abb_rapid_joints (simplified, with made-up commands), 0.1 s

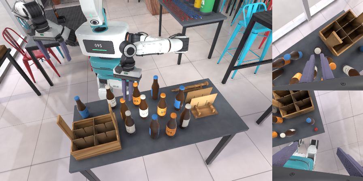R joints 154 37 -113 102 -38 99 -121, 334 -166 453, 0 0 -100, 0 -100 0, 128. L joints 120 60 -96 112 -79 91 50, 456 264 326, 26 -4 -96, -5 -100 3, 18. Torso joints 352. Base. Camera 951 466 936, -66 -20 -73, -22 97 -7
T_ROB_R: MoveAbsJ [154.0,36.6,-113.2,101.7,-38.4,99.4,-121.2], v10, fine, tool0;
T_ROB_R: g_MoveTo 128.0;
T_ROB_L: MoveAbsJ [120.4,59.7,-96.4,111.8,-79.1,91.5,49.8], v10, fine, tool0;
T_ROB_L: g_MoveTo 17.8;
Set_torso [352.0];
Set_base [0.0,0.0,0.0];

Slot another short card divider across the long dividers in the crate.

T_ROB_L: MoveAbsJ [119.8,70.3,-95.2,115.4,-78.2,93.1,37.1], v500, fine, tool0;
